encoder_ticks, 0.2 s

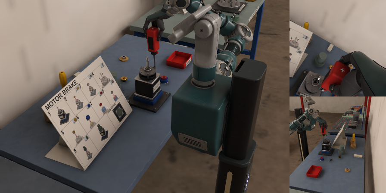R joints 132 90 -92 119 92 -89 36, 415 -343 1090, 5 11 -99, 100 -6 5, 35, tips 15 20 124, 23 70 125, 6 70 125, -10 43 56, -22 42 51. Torso joints 579. Base. Camera -279 973 1803, 40 -71 -57, -88 -48 -2
3550,3070,1000,3399,3099,1041,2453,35,15,20,124,23,70,125,6,70,125,-10,43,56,-22,42,51,579,0,0,2048

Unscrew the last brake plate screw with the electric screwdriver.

3554,3064,1008,3391,3105,1033,2453,20,21,65,106,21,48,117,5,50,117,-10,43,56,-21,42,51,579,0,0,2048
